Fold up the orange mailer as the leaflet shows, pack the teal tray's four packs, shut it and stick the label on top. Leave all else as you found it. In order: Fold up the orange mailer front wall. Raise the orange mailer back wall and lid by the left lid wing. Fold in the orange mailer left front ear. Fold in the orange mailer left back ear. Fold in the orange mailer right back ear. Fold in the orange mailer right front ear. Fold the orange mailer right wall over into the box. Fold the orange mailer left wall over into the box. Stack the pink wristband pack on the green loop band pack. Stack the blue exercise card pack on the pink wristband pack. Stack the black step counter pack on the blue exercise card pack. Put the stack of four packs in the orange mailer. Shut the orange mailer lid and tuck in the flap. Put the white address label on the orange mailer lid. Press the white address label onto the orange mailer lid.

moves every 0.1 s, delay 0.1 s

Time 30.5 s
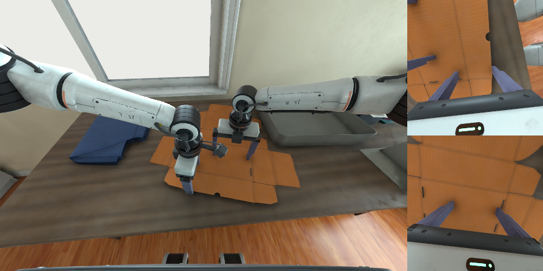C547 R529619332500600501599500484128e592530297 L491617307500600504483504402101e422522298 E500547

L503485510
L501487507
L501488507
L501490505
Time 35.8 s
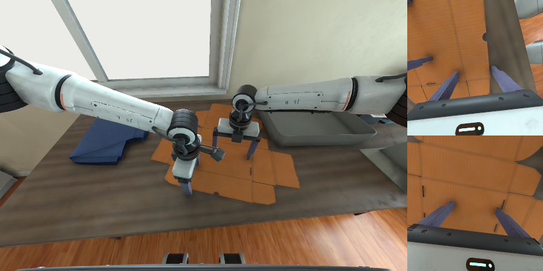C547 R530619333500600501598500482128e592530297 L491620307501600506479506402100e422522298 E500547

L502502513
L502501510
L502499508
L502497508
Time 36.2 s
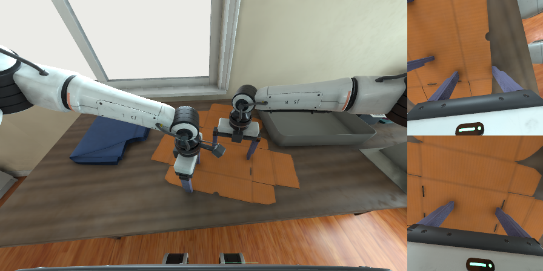C547 R530619333500600501598500482128e592530297 L491620309501600504479504402102e422523299 E500547

L502494508
L502491508
L502487509
L503485510
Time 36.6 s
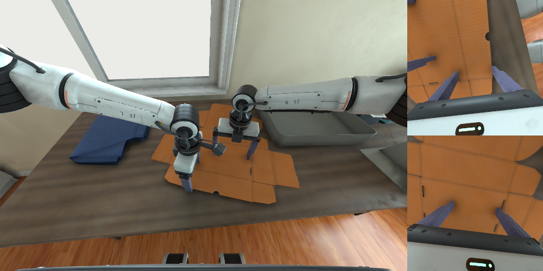C547 R530619333500600501598500482128e592530297 L491618309500600504479504402102e422522299 E500547

L503484512
L503485513
L503490511
hold
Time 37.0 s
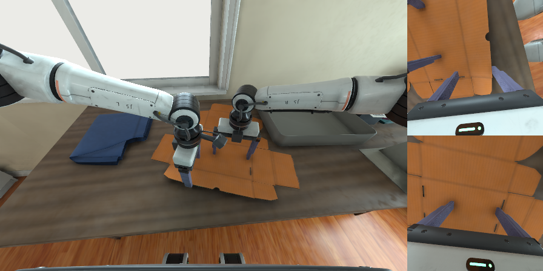C547 R530619333500600501598500482128e592530297 L492611312501600505479505402100e421519298 E500547

R502517498
hold
L500501501
R502517500499501500500 L498502494
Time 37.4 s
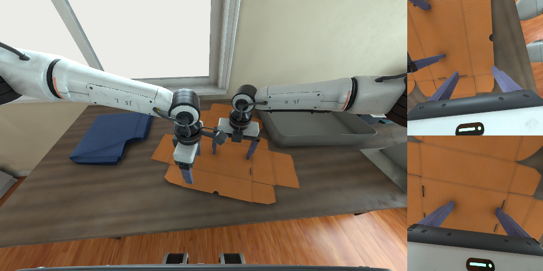C547 R530619333500600501598500482128e592530297 L492611312501600506479506402100e421519298 E500547

R503517502499503500500 L496504487499501500500
L496509487
L497514491
R503518502500503500500 L499517496
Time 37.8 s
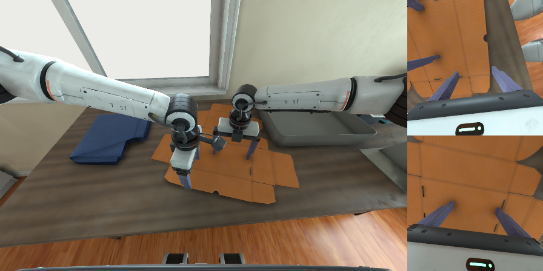C547 R530619333500600500598500482128e591530297 L491612308501600506479506402100e420519297 E500547

L500517500e504504502
L501514505e504503502
L502510509e503505502
L502506510
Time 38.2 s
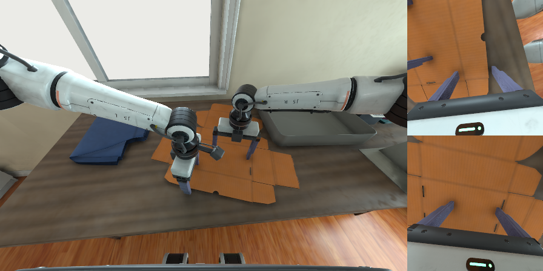C547 R530619333500600500598500482128e591530297 L490618307501600505479505402100e421521298 E500547

L502503510
L502500509
L502498508
L502495508501500499500
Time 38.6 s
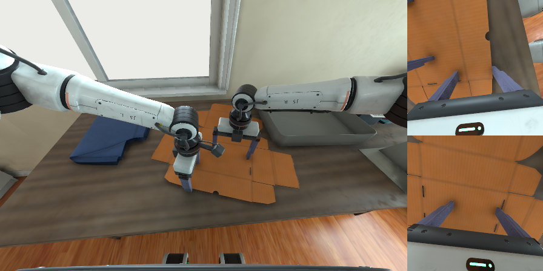C547 R530619333500600500598500481128e591530297 L491620310501600504478504402101e422523299 E500547

L502492508501500497500
L503488508501499495500
L503485509502499494500
L504483512503500492500
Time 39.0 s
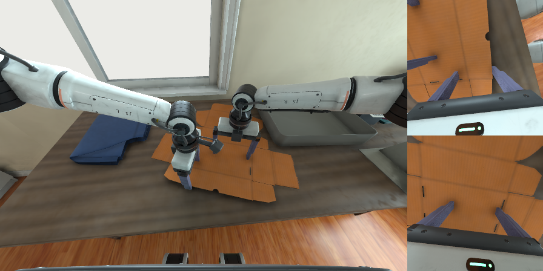C547 R530619334500600500598500480127e591530297 L491616311503600504478505402101e420522298 E500547

L504483514503500490500
L505482515503500489500
L505483517504500489500
L505484519504501489500
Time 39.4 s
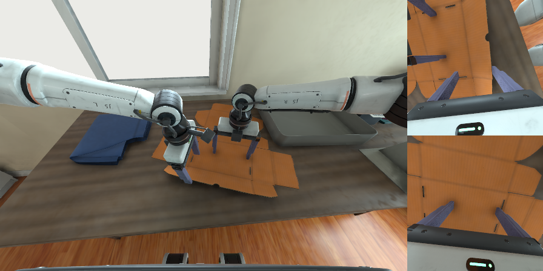C547 R530619334500600501598500480127e592530297 L492610313516599507479510403101e411521295 E500547

L505486521504501490500
L505489525504500493500
L506491528504500496500
L507495530505499499500
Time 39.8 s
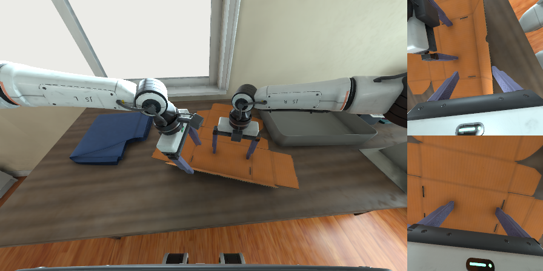C547 R530619334500600501598500480127e591530297 L493603320529595510479517404101e404522292 E500547

L507499531507499501500e512495505
L507504531508499502500
L506507531507498503500
L505513527
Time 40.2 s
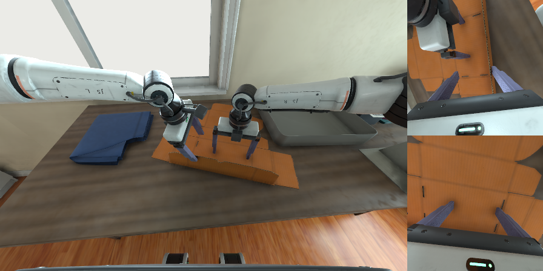C547 R530619334500600501598500480127e591530297 L496602331528594518479524405100e409521294 E500547

L504516523
L503512515502500500500
L501507508
L500504505
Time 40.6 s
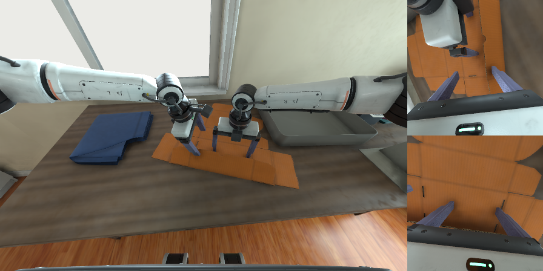C547 R530619334500600501598500480127e591530297 L498606339526594521480526406101e414524296 E500547

L500502503
L498494494
L495488482500500500460
L491494463493500502500
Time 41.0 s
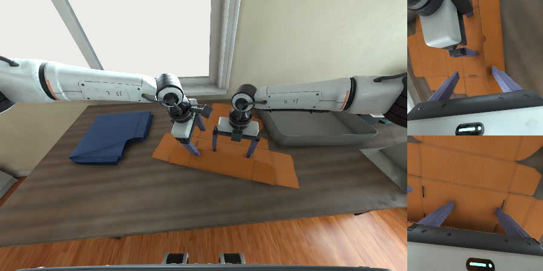C547 R530619334500600501598500480127e591530297 L497605338526594521480527406100e413523296 E500547

L488505450486500505460
L487513457483500506500e499501500
L487516471483500506460e504505503
L492515486488500504460
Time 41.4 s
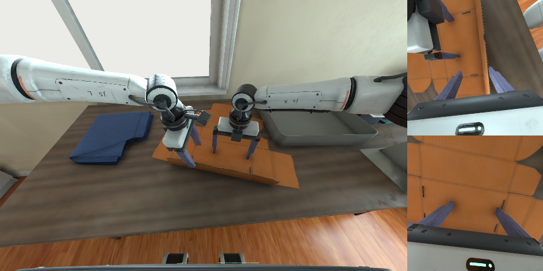C547 R530619334500600501598500480127e591530297 L493605320521598507479511403068e409521294 E500547

L497512496495500502460
L500507501498500501471
hold
L500503499
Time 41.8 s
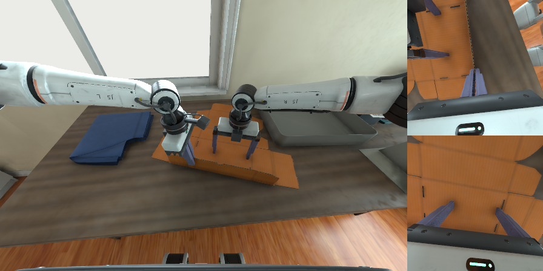C547 R530620334500600501598500480128e591530297 L490609317517598497479501402003e411524295 E500547

hold
hold
R503504501499502500500
R503492502e502492498 L499503498
R498485500500500500500 L496503493499497500500
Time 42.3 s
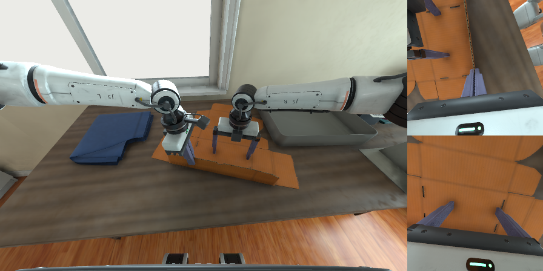C547 R530619333500600500598500479128e591530297 L491609317517598497478501402002e411523295 E500547

R489483495501497500500 L492503487499495500500
R480491490500493500500 L486503480499492500500
R475497488500489500500 L481503475499490500500
R474500487500489500500 L480503472499490500500
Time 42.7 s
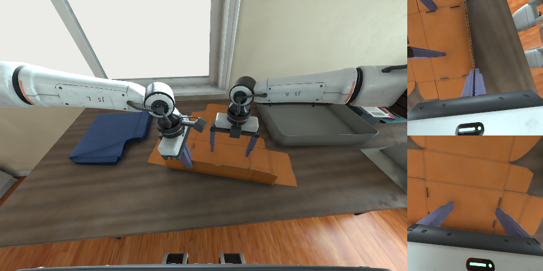C547 R526614331500600500599500484128e589526297 L487609312517598499485501401002e406522292 E500547

R476501488500490500500 L482503474498491500500
R483501491500493500500 L487503481498493500500
R489501494500495500500 L492503488498495500500e494497495
L496503493
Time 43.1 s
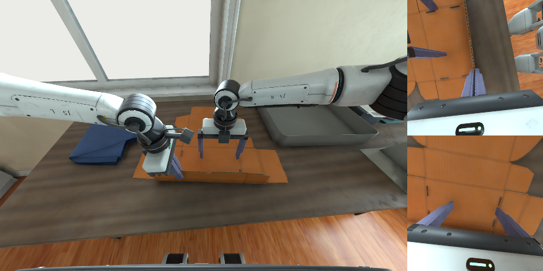C547 R516614326501600500600499498128e583526299 L481609302518598501498502400002e398521287 E500547

hold
L499503497
hold
L499503497499500500540
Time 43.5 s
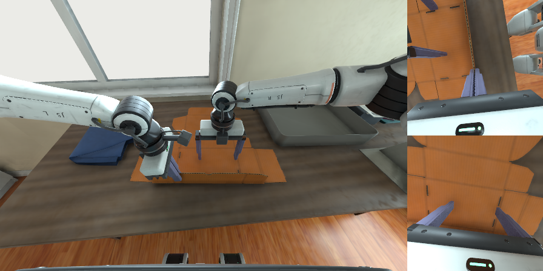C547 R515614325501600500600499501128e582526299 L480609301517598501500501400002e398520286 E500547

L499503498499500500540
L499503498498499500540
R499500500 L500501500499499500533
hold
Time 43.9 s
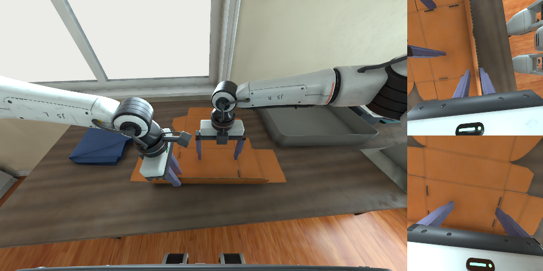C547 R515614325500600500600500501128e582526299 L479610300517599500500500400039e398520286 E500547

R500500500
L500499500500500500540
L500494500500500500540
R501500499502500500494 L500485501502500499531
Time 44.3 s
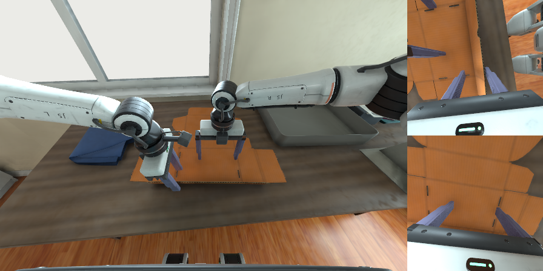C547 R515614325500600500600500500128e582526299 L479610300517599500501500400071e398520286 E500547

R503501496510500500500 L501465508512500497500
R505500491520500500482 L500450518520499494513
R508499485529500500500 L492464535511496491500
R510498482535500499488 L482489554497493490510e478514486
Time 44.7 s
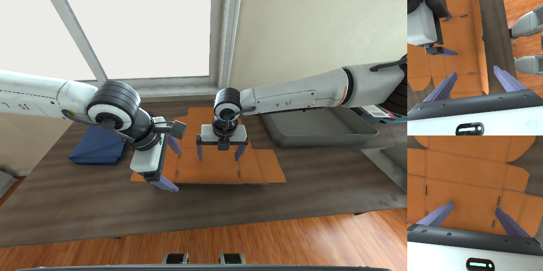C547 R516614324501599515600499500120e585523298 L479596304522596516502516401115e393514280 E500547

R505503486528500500500 L478504568490492489500e490521498
R501509493515500502500 L479507574489491488503e502522509
R501517498505501501500 L488510577491487490500e518520522
R501522499 L501515580495484494500e533517531
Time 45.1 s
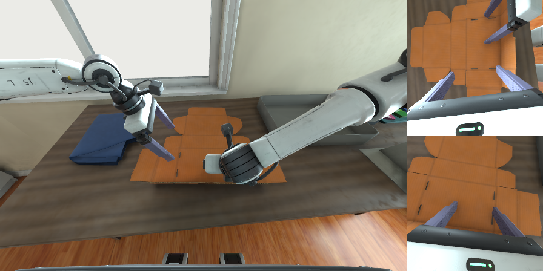C547 R519615318500585552600500500108e583521298 L471594331536593510515505401128e388522279 E500547

R500518500 L510518577498483497500e544517535
L514519573499483498500e549515531
L514519567500484499500e551516526
L512519554500487500500
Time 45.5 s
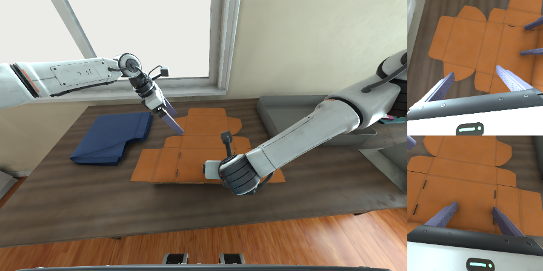C547 R519618319500583555600500500108e581524300 L473600364540591513538496408128e406530294 E500547

L511519544500489500500
L509520537501491500500
L507525522501494500500
L505527508
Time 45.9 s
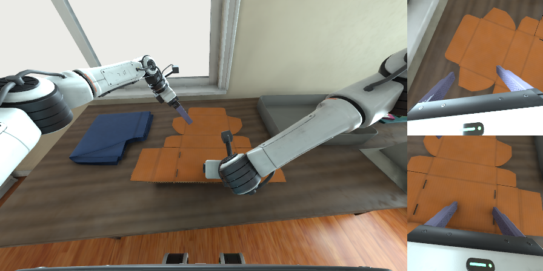C547 R519618318500583555600500500108e581524300 L477607384538591518553495415128e428538301 E500547

L502518503
L502507502
hold
hold
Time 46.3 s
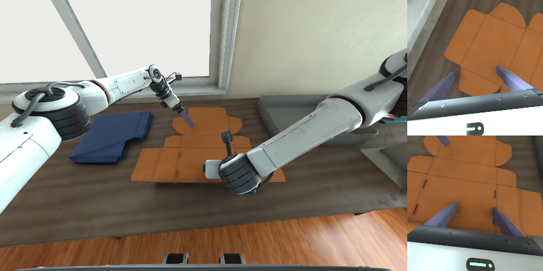C547 R519618318500583555600500500108e581524300 L478614385538591520554496416128e431542302 E500547

L500508501
L500514500
L500513499
L501508499
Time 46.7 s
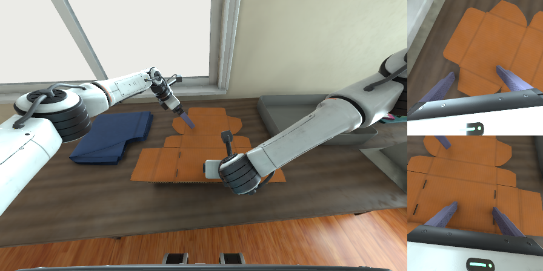C547 R519618318500583555600500500108e581524300 L478617385537591520554496416128e431543302 E500547

L502504497
L503502494
L503501493
L502500494
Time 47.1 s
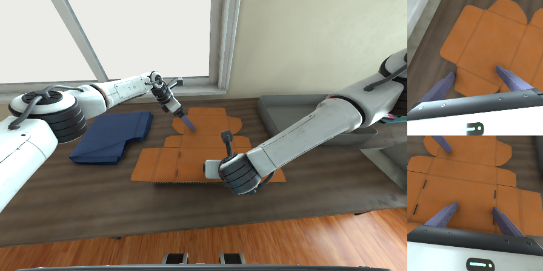C547 R519618318500583555600500500108e581524300 L479618383537591520555496416128e428543301 E500547

L503500493
R501516500498500500500 L503498494
L504494494
L504488493
